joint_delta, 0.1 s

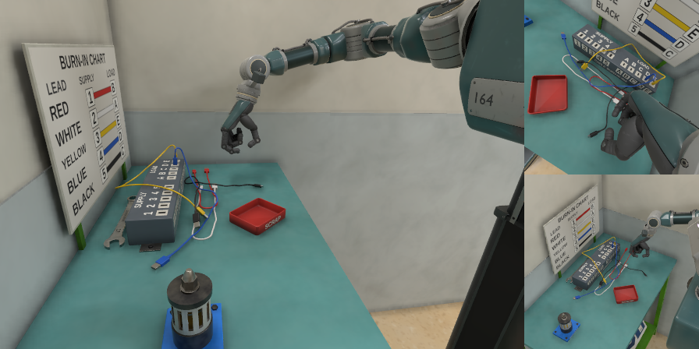R joints 54 90 -69 100 96 -57 7, 418 -412 933, -36 17 -92, 93 10 -34, 13, tips 18 27 106, 17 67 108, 6 43 74, -10 40 66, -21 39 59. Torso joints 737. Base. Camera 516 367 1194, -17 -91 -39, -98 17 4

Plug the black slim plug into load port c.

R500488506475549465376501t500500500i500500500m500500499r500500500l501501500 B500500500
